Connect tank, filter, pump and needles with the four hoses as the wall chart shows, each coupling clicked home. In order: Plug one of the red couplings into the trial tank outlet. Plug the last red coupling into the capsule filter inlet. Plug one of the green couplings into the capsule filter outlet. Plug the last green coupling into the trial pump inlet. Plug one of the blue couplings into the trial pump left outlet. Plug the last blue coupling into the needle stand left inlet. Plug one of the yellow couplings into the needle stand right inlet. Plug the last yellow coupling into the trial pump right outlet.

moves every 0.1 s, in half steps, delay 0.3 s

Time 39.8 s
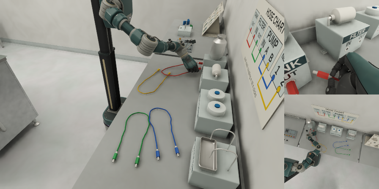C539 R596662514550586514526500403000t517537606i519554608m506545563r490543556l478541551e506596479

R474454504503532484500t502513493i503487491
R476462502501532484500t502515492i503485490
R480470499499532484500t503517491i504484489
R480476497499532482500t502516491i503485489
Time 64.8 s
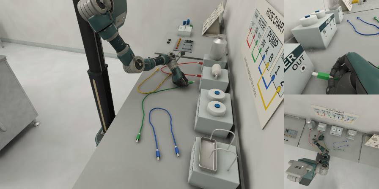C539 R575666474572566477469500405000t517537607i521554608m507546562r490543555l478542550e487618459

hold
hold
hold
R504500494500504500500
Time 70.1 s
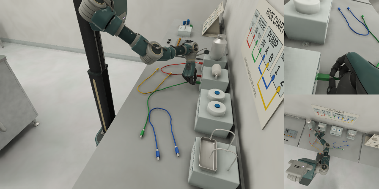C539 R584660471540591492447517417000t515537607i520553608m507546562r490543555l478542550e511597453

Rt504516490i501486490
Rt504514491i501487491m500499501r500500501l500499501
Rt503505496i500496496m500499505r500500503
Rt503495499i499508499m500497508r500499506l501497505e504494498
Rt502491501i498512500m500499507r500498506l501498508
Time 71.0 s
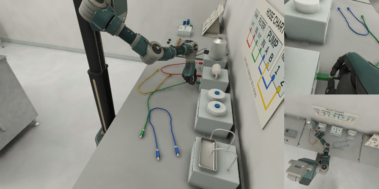C539 R583660471541591493447517417006t517532607i518562608m507543570r490541562l478539557e511597452

Rr500500502
Rr500500502
Rr500499501e506490494
Rr500499501
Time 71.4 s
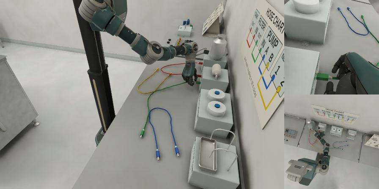C539 R583660471540591492447517417012t517528607i517566608m506544574r490541564l479539559e511597452

R492486501502500498500
R482466499502500494500e482516473
R466450494505502484500e453546459
R451442481508506469500e421574451
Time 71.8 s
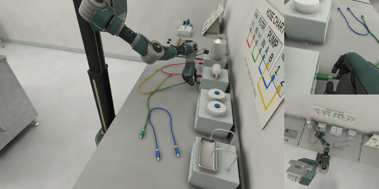C539 R583660471541591493447517417011t517529607i518566608m506544574r490540566l479539559e512596450

R435442464511512461500e393590457
R426446449513522457500e376592476
R418456437512532463500e375580496
R415464430508538475500e385566522
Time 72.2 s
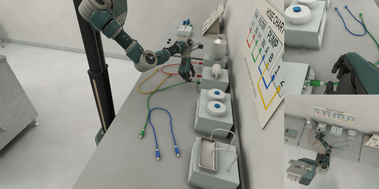C539 R573647467559581497448535422011t517529607i518566608m506544574r490540566l479539559e498609441

R417474425505540488500e390560570
R415484424504542496500e399550601
R411492422502544500500e415534600
R412496420500544500500e433520575
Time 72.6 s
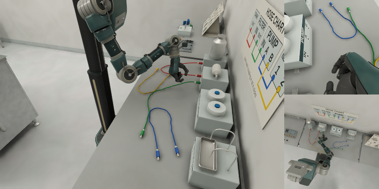C539 R559640454569571488439548437011t517529607i518566608m506544574r490540566l479539559e473623446

R416502417500544500500e447512552
R418508417500544500500e456506535
R420512417500544500500e463504521
R422514419498544500500
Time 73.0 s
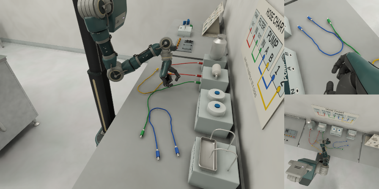C539 R540639435562571467422550461011t517529607i518566608m506544574r490540566l479539559e458629461

R424518419498544500500
R426524417498544500500e475502486
R428530419498542504500e481502479
R432536418499542508500
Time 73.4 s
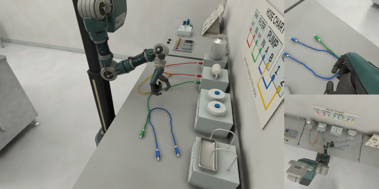C539 R525641419551571452415550483011t517529607i518566608m506544574r490540566l479539559e451629464

R439540422503540518500e524498498
R449542429508536530500e563492518
R460544445515530537500e586486522
R471546458517524539500e587484508
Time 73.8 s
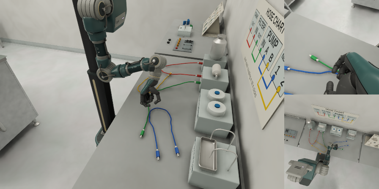C539 R511649401531574440411545509011t517529607i518566608m506544574r490540566l479539559e451630461

R480544467514516533500e565486488
R488540477509508521500e532494476
R493528484505502510500e506498474
R496514494
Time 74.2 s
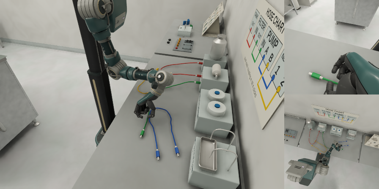C539 R503659390500584445406519529011t517529607i518566608m506544574r490540566l479539559e466627463

hold
hold
hold
hold
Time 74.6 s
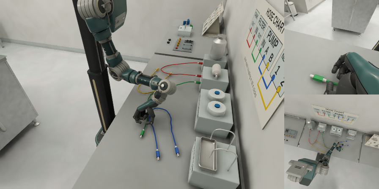C539 R502663388496585447406514530011t517529607i518566608m506544574r490540566l479539559e467627459

hold
R500498500
hold
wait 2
R498510498500498500500
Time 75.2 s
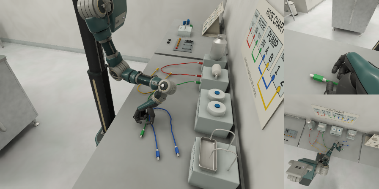C539 R502663388496585447406515530011t517529607i518566608m506544574r490540566l479539559e467627459

R495520490500496500500e489504483
R493528484500494500500e480506469
R495530480500494500500e475506464
R495528484500496500500e486502473
R497522490
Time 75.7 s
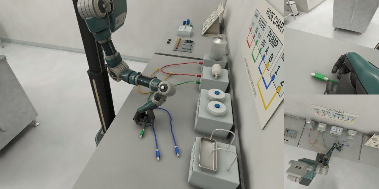C539 R502667385498585447405514527011t517529607i518566608m506544574r490540566l479539559e465627456

R500516498
R500512500
Rt500503500i500498501
Rt500505500i500496501
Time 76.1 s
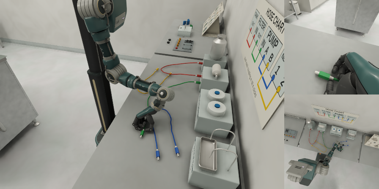C539 R501671383498585447405514526011t517529607i518565607m506544574r490540566l479539559e463627453

hold
Ri500496501
Rt500502500i500496501
Ri500496501
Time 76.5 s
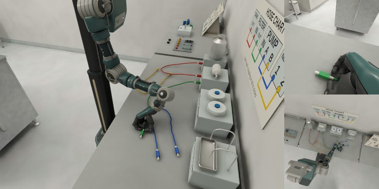C539 R501671383498585448404513526005t517533607i518561607m506544574r490540566l479539559e463627452

Rt500502500i500496501
Rt500501498i500499499
Rt501507496i501494497m500500497r500501498l500500498
Rt502512493i502490494r500500497
